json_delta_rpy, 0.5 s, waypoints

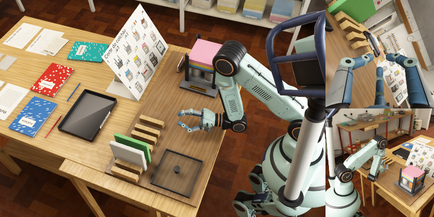R 437 162 106, 85 53 4, 43 -73 54, 34, tips 0 -25 147, 22 13 146, -22 13 147. Base. Camera -40 807 1257, 40 -44 -80, -79 -61 -6

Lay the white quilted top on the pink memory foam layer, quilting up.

{"arm": {"position": {"x": -37.2, "y": 184.8, "z": 20.5}, "rotation": {"roll": 19.5, "pitch": 16.1, "yaw": -8.6}, "index": {"index_x": 0.2, "index_y": 0.0, "index_z": 0.1}, "middle": {"middle_x": -0.4, "middle_y": -0.1, "middle_z": -0.4}}, "base": {"forward": -0.2, "left": -0.1, "turn_left": 0.0}}
